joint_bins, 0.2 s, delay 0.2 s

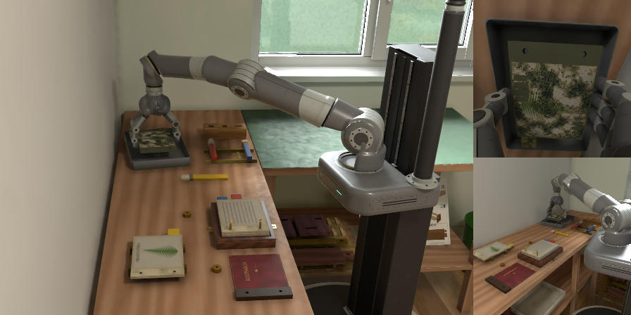R joints 33 69 -39 37 7 97 -84, 596 -540 69, 0 0 -100, 100 -3 0, 131, tips 0 -78 176, 30 76 179, 0 76 179, -30 76 179. Torso joints 659. Base. Camera 918 1412 913, -28 -86 -42, -95 30 3

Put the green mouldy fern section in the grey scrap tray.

128 130 130 130 130 122 130 194 128 128 128 128 128 128 128 128 128 128 128 128 128 128 128 128
